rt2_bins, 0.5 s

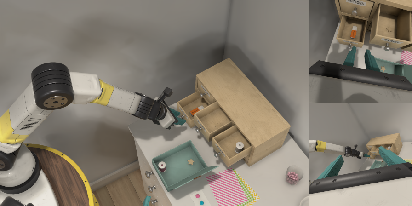R 451 -337 1242, 62 77 -18, 69 -64 -34, 110. L 697 52 925, 56 3 -83, 4 -100 -1, 28. Camera 304 -673 2350, 20 49 -85, 89 -46 -5

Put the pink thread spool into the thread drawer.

0 128 128 128 128 128 128 0 48 78 122 127 149 122 159
